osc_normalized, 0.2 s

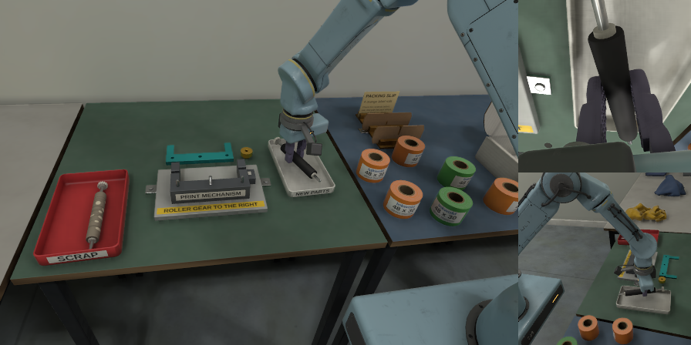R 533 219 42, 0 0 -100, 36 -93 0, 20. Camera -63 432 510, 75 -18 -64, -18 -98 7

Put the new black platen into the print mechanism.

[-0.007, 0.032, 0.267, 0.001, -0.002, -0.099, 0.73]
